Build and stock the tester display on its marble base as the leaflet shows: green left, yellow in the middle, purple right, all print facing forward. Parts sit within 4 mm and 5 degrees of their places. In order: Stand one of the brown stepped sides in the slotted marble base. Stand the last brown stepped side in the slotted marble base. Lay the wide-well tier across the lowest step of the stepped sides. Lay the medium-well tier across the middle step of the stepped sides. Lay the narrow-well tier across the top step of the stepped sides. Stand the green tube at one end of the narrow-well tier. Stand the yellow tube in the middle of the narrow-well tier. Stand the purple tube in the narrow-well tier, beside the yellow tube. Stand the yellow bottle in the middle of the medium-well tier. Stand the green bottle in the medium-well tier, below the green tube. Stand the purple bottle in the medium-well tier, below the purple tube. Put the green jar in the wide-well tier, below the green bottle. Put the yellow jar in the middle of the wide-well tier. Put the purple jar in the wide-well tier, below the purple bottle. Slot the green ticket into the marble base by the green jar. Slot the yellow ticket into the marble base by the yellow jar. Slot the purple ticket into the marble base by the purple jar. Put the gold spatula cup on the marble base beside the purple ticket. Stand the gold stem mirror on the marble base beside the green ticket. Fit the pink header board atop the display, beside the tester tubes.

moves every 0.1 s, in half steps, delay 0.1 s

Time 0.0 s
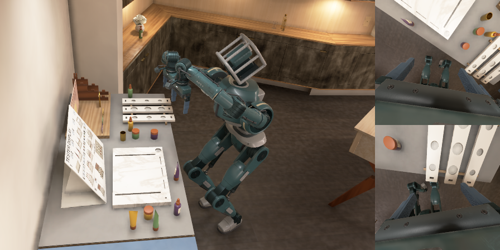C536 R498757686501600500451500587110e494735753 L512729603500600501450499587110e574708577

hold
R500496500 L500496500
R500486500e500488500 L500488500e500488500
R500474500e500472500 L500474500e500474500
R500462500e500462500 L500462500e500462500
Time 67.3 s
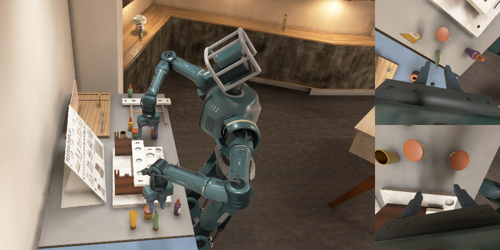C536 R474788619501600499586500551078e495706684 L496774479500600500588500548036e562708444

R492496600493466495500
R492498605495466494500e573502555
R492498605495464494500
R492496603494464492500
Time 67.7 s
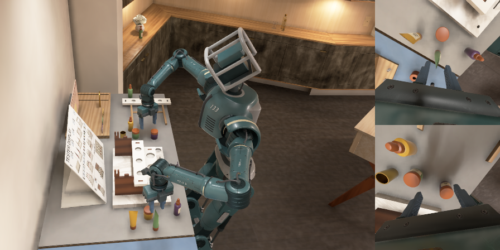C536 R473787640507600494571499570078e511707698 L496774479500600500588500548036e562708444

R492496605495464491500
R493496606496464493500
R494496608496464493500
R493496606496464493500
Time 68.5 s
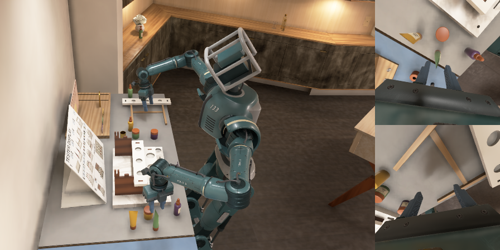C536 R471785686524597494526499597078e527711707 L496774479500600500588500548036e562708444

R492512605500462491500e480496492
R492516605500462491500e471494488 Le501496502
R491518606503464492500
R491520601503466492500
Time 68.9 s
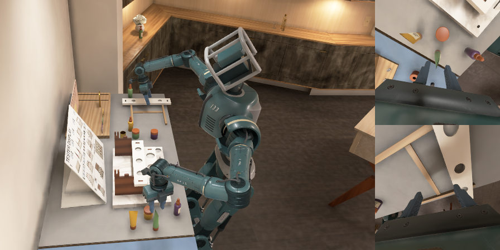C536 R470788708532595500500500600078e523710705 L496774479500600500588500548036e562707444

R493532575504474494500
R494540546503484496500
R497528520
hold
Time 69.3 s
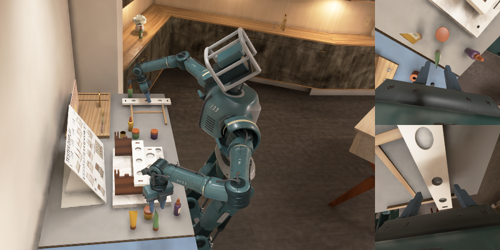C536 R469794722536593506484500599078e516713701 L496774479500600500588500548036e562707444

hold
hold
R499518503
R501534502
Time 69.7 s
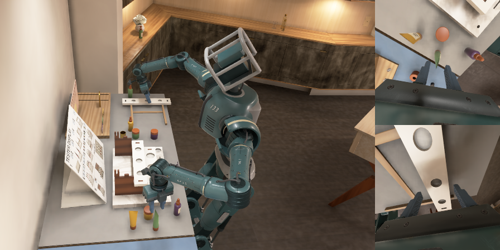C536 R469796723535593507484499599078e515714701 L496774479500600500588500548036e562707444

R501536502
R500528500
R500516500
hold
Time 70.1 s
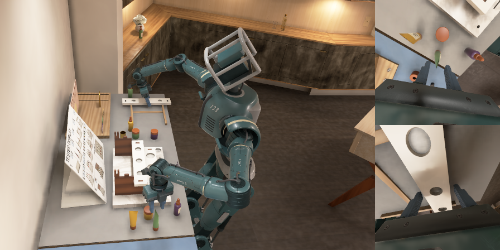C536 R469802723535593507484499599078e513716699 L496774479500600500588500548036e562707444

hold
R500500500500500500460
R500500500500500500460
R500500500500500500460
R500500500500500500460
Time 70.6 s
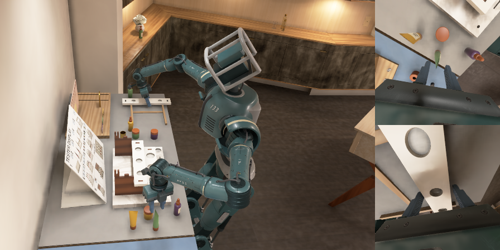C536 R469802723535593507484499599068e513716699 L496774479500600500588500548036e562707444

R500500500500500500460
R500500500500500500490
R500500500500500500490
R500500500500500500490
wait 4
R500488500
R500478500
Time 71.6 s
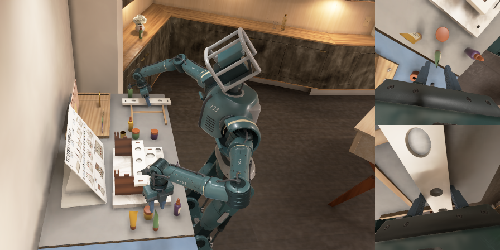C536 R469801723535593507483499599058e513716700 L496774479500600500588500548036e562707444

R500472500
R500472500
hold
hold
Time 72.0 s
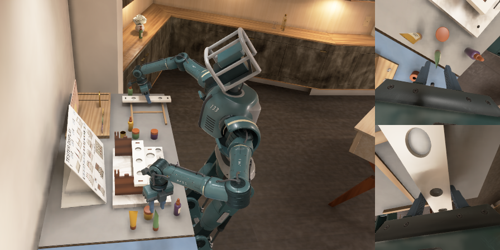C536 R469797723535593507484499599058e515714701 L496774479500600500588500548036e562707444

R500498500
hold
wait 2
R496490470500508500500
R496482439500516500500
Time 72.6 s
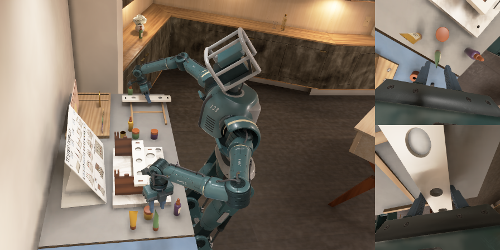C536 R469797723536593506484499599058e515714701 L496774479500600500588500548036e562707444

R494474413500522500500
R494470400500526500500
R494470395500526500500
R493470394498526501500
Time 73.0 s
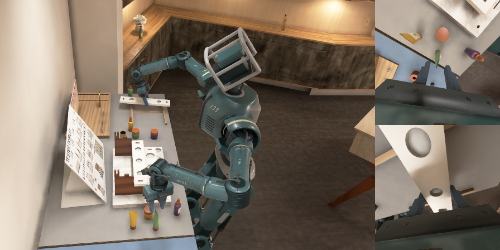C536 R467792704536593501501498600058e517712702 L496774479500600500588500548036e562707444

R494470395498526501500
R493470394497528499500
R492470392499528498500e483488488
R492470392500528500500e477484485
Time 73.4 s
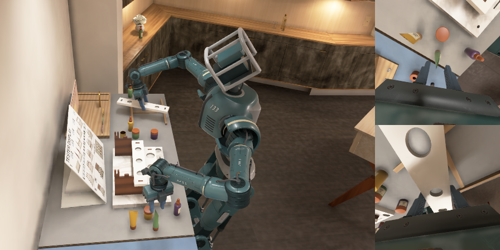C536 R466786681535594494521498598058e517711702 L496774479500600500588500548036e562707444

R491470394498526501500
R492470396498526501500
R492470396500526500500
R494470395500526500500
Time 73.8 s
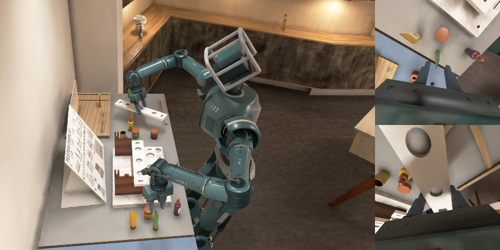C536 R464780658532594488540498592058e512708699 L496774479500600500588500548036e562707444

R493470394498528501500e467486474
R491470394498528501500e465482471
R491470394500528500500e459480463
R492470396500526500500
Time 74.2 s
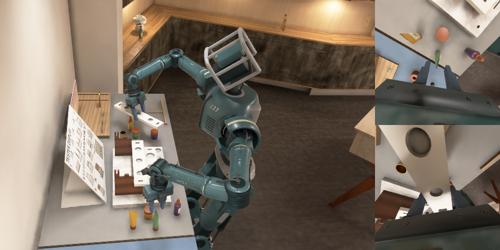C536 R462774636528594482558498581058e504706693 L496774479500600500588500548036e562707444

R491470394500526500500
R492470396498526501500
R492470396498528501500
R491470394498528501500e460480444
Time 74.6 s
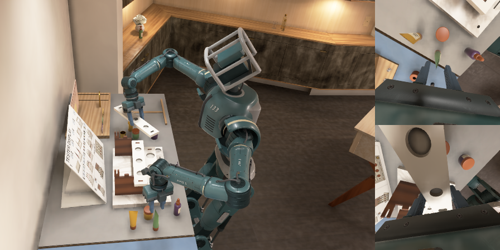C536 R460768613524594477573498568058e496702684 L496774479500600500588500548036e562707444

R491470397500526500500e463474440
R491472397500526500500e466474437
R492474396500526500500
R491476394500526500500
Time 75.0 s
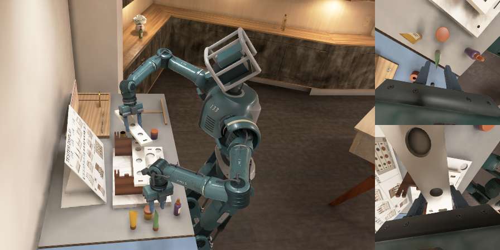C536 R458762591518594473585499552058e487698671 L496774479500600500588500548036e561707444

R491478393498528501500
R490480395498528501500
R491482394498530501500e482480415
R491488397500528500500e487480412
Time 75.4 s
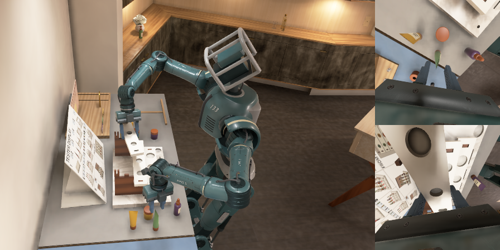C536 R456758568512594469594499533058e481695654 L496774479500600500588500548036e561707444

R492506405501524502500
R494526422500520500500
R495546455498512501500
R496550488
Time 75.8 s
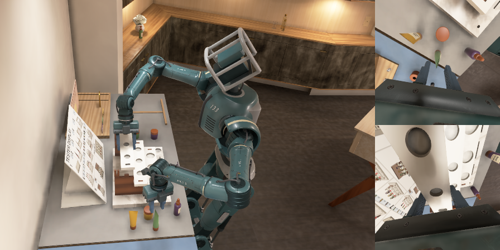C536 R454761549506595468599499517058e479693636 L496774479500600500588500548036e562707444

R499534503
R500512504
hold
hold
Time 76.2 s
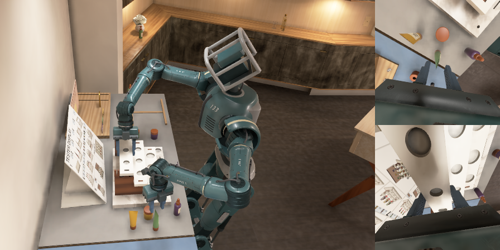C536 R454767549505594468599500516058e478697635 L496774479500600500588500548036e562707444

R498506501
R498514501
R500514500
R500508500
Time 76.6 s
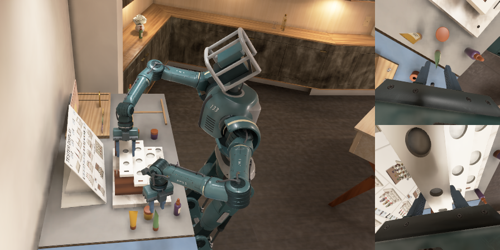C536 R454769549506594468599500516058e478698634 L496774479500600500588500548036e562707444

R500504500
R500506500
hold
hold
